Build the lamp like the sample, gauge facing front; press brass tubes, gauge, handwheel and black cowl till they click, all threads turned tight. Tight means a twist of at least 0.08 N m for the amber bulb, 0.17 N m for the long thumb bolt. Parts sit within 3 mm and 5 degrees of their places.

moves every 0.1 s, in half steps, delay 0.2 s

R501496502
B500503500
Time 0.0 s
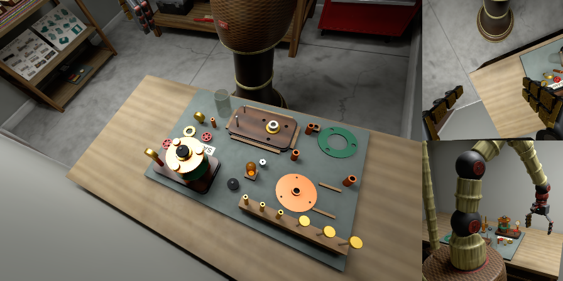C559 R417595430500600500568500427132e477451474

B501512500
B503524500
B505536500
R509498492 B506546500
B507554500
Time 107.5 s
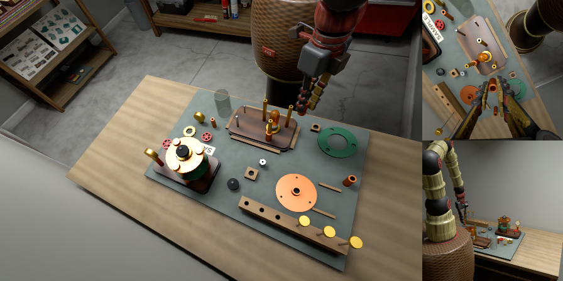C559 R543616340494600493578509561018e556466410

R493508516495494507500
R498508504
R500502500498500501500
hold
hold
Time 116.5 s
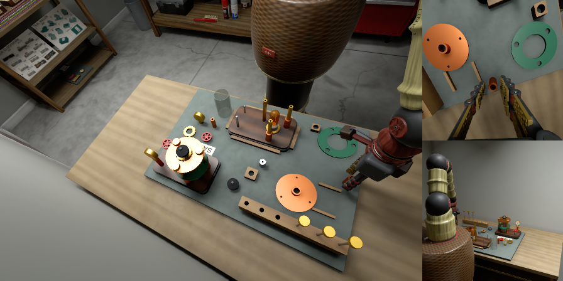C559 R573652295500600500569500572036e567503365

hold
R500496503500500500475
hold
hold
hold
hold
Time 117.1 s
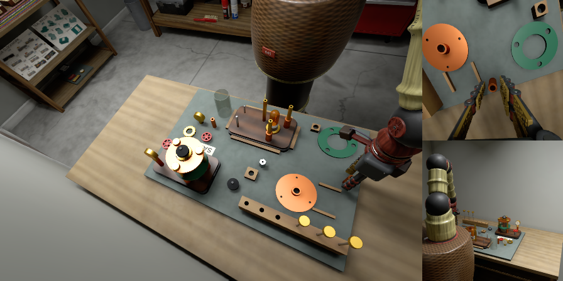C559 R573652295500600500569500572036e567503365

R500496503
hold
hold
hold
R500496503500500500492
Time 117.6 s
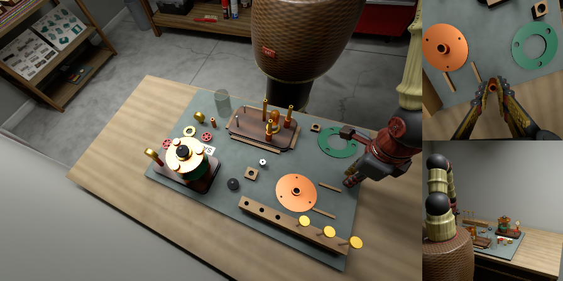C559 R573652295500600500569500572019e567503365

R500492503
R498468504
R493438511
R476420530e488448536
R458420553e480446548
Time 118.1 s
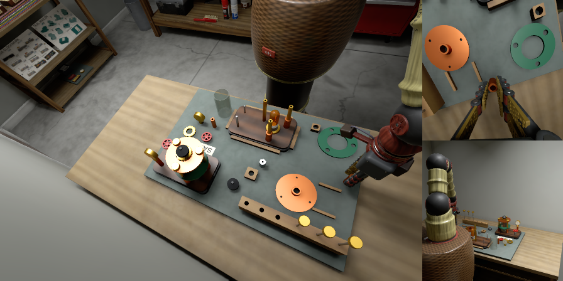C559 R573648295500600500569500572018e567502365

R445430569
R440440575
R437452581
R435454578
R434456581
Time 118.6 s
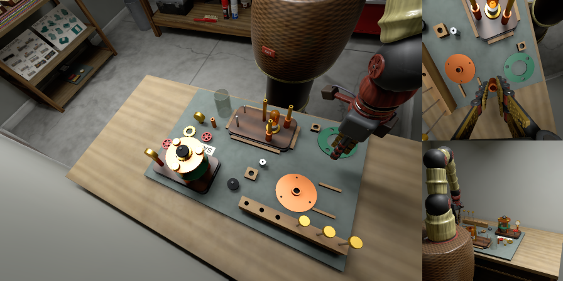C559 R560630311501600499569500572018e561484380

R433456582
R432458585501500504500
R433458582498500507500
R433458582495500507500
R433458582494500508500
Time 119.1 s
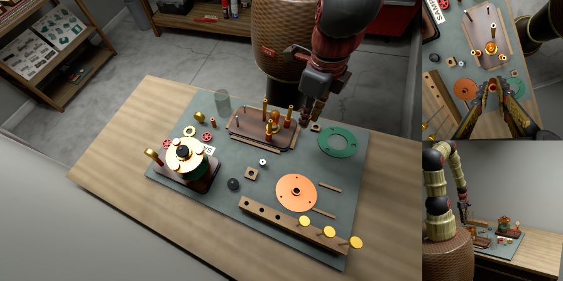C559 R542619332499600498569502572018e554471398

R436466579495500509500
R441474573496500508500
R449490561496500508500
R460504546496500508500e496500529
R476516528496500508500
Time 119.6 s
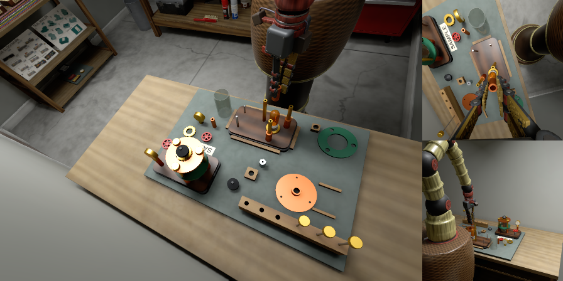C559 R525611352493599492569511571018e551461418

R492520512495500507500
R500512503
hold
R498496501498500501500
R498496504
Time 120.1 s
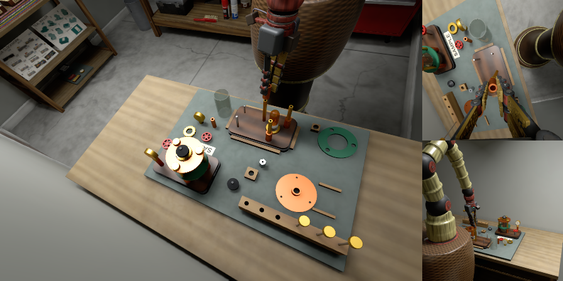C559 R521615356488599488568516571018e551462421

hold
hold
hold
R500502503500500497500
R501508504
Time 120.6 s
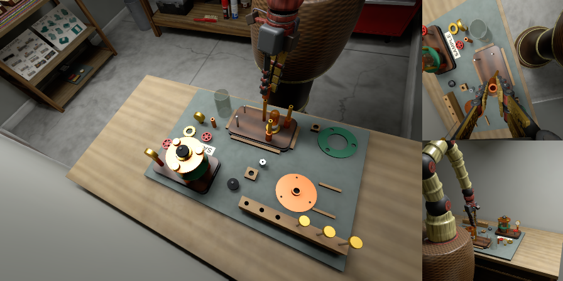C559 R521615356488599488568517571018e551462422

R501510504
R501510504
R500506503
R500502503
R498500501
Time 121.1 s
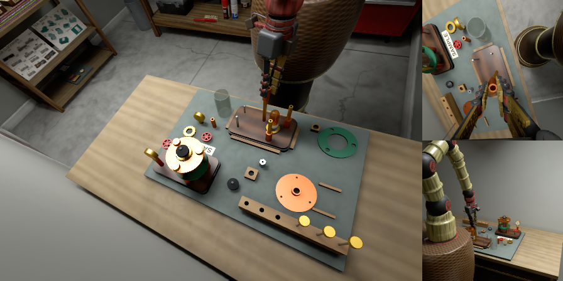C559 R521618356489599488569516571018e550463420

hold
R498500501
R498500501500498497500
R497500500506500492500
R496500498513500487500
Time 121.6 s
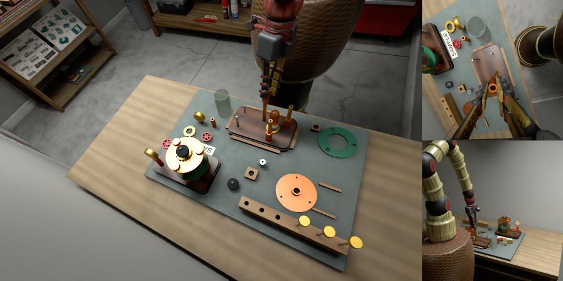C559 R521619356490599489569515571018e549464419

R496500498510500490500
R498500501505500496500
hold
hold
R498512501503500495500
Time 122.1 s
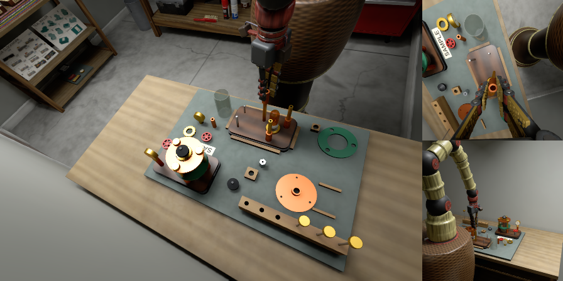C559 R520620355497600496569505572018e546465413

R497532500510500490500
R496554498
R497564500503500497500
R501568504
R501562504
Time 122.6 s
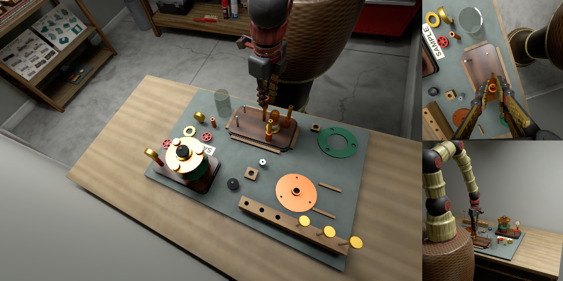C559 R520629355502600501569498572018e542470406

R501556504
R500544503
R500530503
R501518504
hold
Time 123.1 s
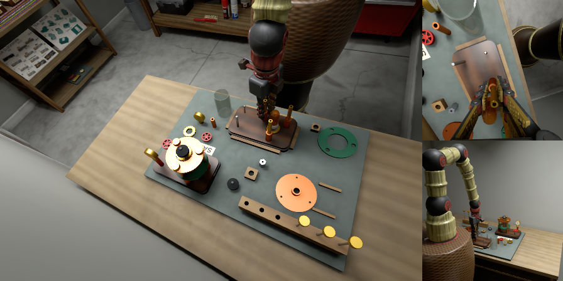C559 R520645355502600501569498572018e538481397

R501498502
hold
hold
R500498503500500500511
hold
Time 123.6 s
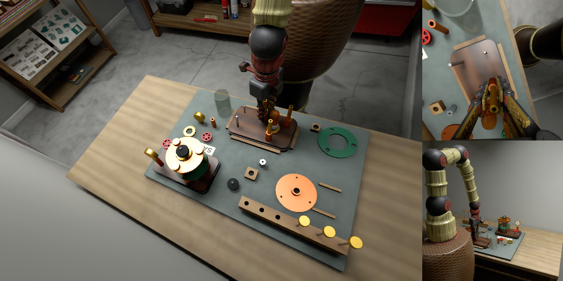C559 R520646355501600500569499572018e537483395

hold
hold
hold
hold
R500492503
R500468503e507484518
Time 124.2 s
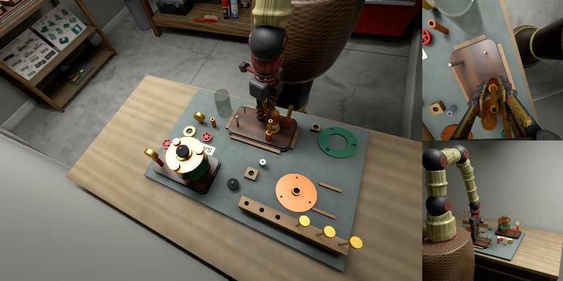C559 R520646355501600501569499572030e537483395

R500440503e514466533
R500414503
R501402504
R501408502
R500424500
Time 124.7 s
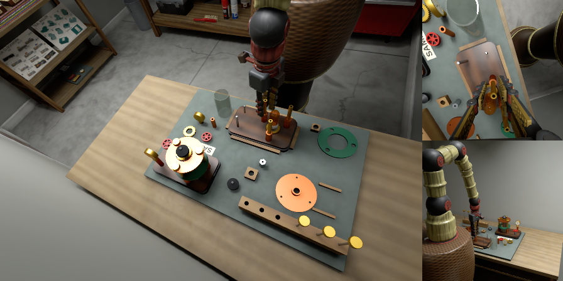C559 R520635355501600500569499572029e540475402

R498456501
R500484503
hold
hold
R522494495500504500540
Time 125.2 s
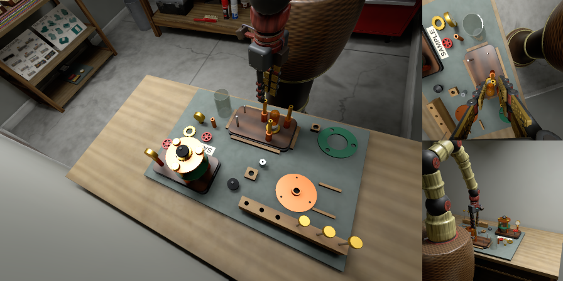C559 R520620355501600500569499572029e544466410

R547494484500510500540
R568506472498516501540
R581520466500520500540
R586528465500522500540
R586532465499522498540
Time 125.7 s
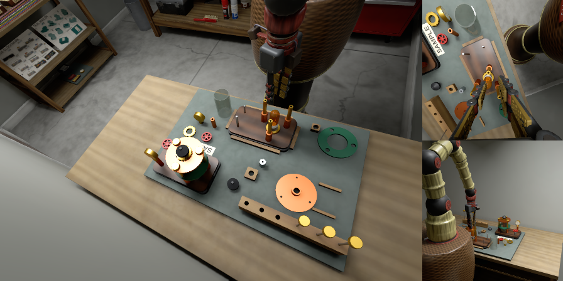C559 R528621351501600500574499567029e547466408

R586532465499522498540
R586532465499524498540
R586534465497524500540
R584540467497522500540
R581546469499522498540
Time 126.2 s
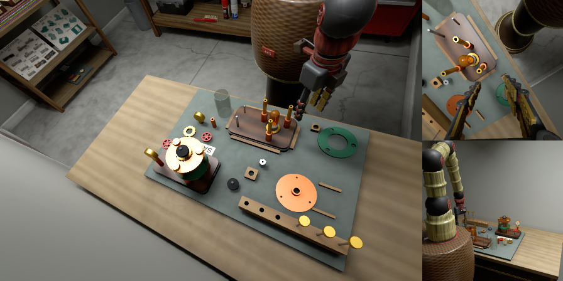C559 R551629341500600501586500550062e556472397

R575552469499522498540
R562558475499520498540
R547560482497518497534
R529554491
R515546496
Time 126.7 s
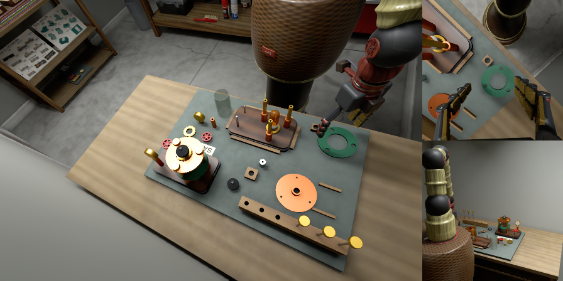C559 R572643332499600501595501532106e567484385

R506534501
R501524502
R500512503
hold
hold
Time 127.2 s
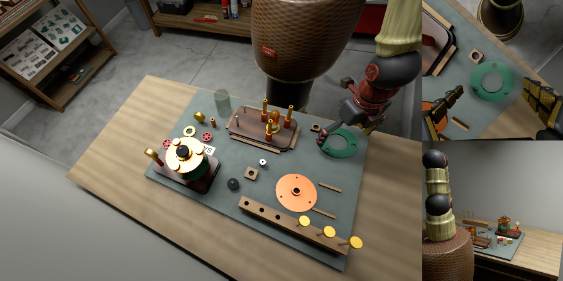C559 R576655330500600500596500528132e570493379

R500508503
R498520504
R498524504
R500516503
R501508504
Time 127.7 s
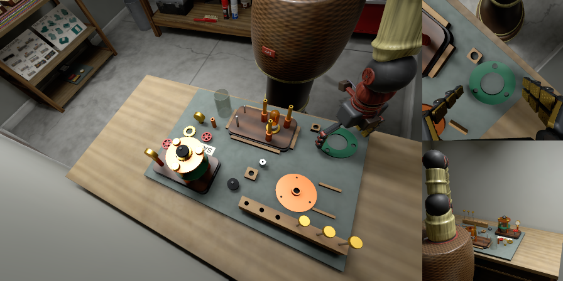C559 R576658330500600500596500528132e570495377

hold
hold
hold
R500496503500500500477
hold
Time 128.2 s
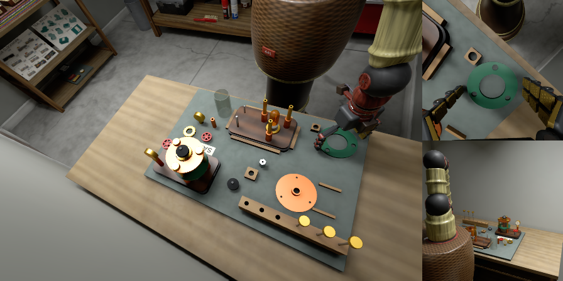C559 R576661330500600500596500528132e570497376

hold
hold
hold
hold
hold
hold
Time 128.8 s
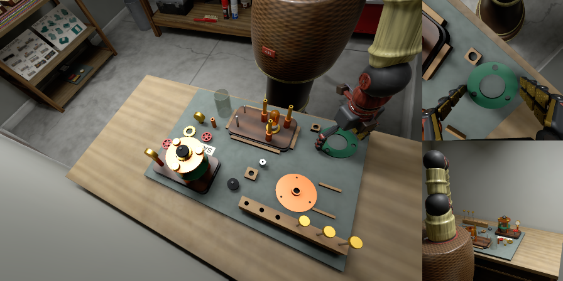C559 R576661330500600500596500528120e570497376

hold
hold
R500492503
R497470503e499488514
R497440503e496466529
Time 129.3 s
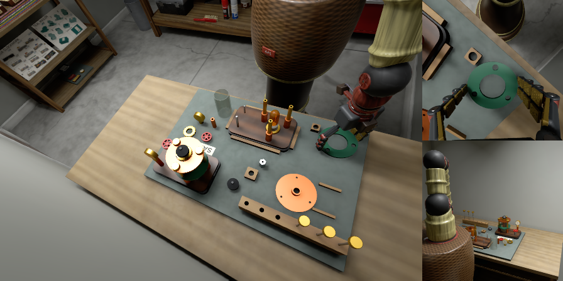C559 R576661330500600500596500528115e570497376

R489414506500498500500
R479400509501494502500
R465402514501486502500
R450406515501480502500
R437418521503476500500
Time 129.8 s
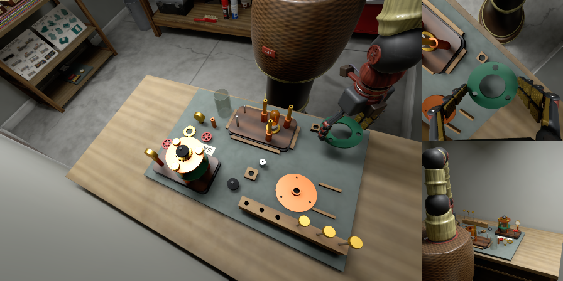C559 R573642331500600499595500531115e568486385

R425428526503476500500
R414440527501476502500
R409450531501476502500
R405460532501476502500
R405466532500476503500
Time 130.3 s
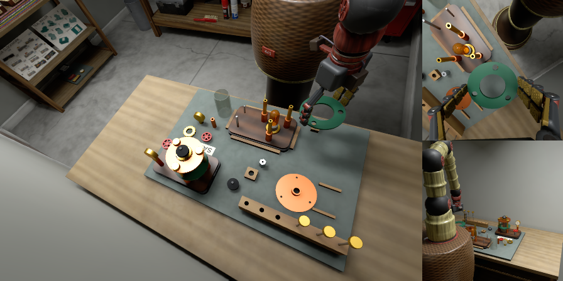C559 R554624337501600500586500551115e559471398

R409478531500478503500
R416490528501480502500
R435510522501486502500
R457528514
R479532509500498503500
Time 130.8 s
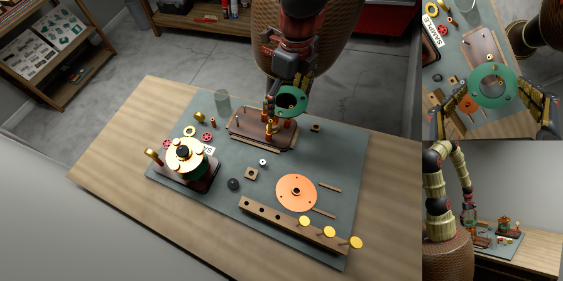C559 R530618344501600500574499568115e549466406

R494524505e494522487
hold
R501500504
hold
hold
